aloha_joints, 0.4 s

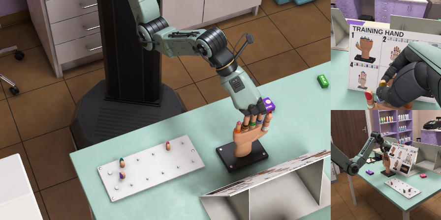R joints -44 28 103 9 -85 34, 505 525 247, -20 46 -86, 92 40 0, 2, tips 21 41 148, 21 71 150, 8 54 75, -13 52 67. Torso joints 669. Base. Camera 1562 367 1562, -60 -8 -79, -14 99 1
[-0.772, 0.490, 1.790, 0.163, -1.484, 0.600, 0.02, 0.021, 0.041, 0.148, 0.021, 0.071, 0.150, 0.008, 0.054, 0.075, -0.013, 0.052, 0.067, 0.669, 0.000, 0.000, 0.000]

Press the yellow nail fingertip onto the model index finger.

[-0.774, 0.479, 1.768, 0.161, -1.458, 0.596, 0.00, 0.022, 0.064, 0.140, 0.025, 0.049, 0.141, 0.008, 0.054, 0.076, -0.013, 0.052, 0.067, 0.669, 0.000, 0.000, 0.000]
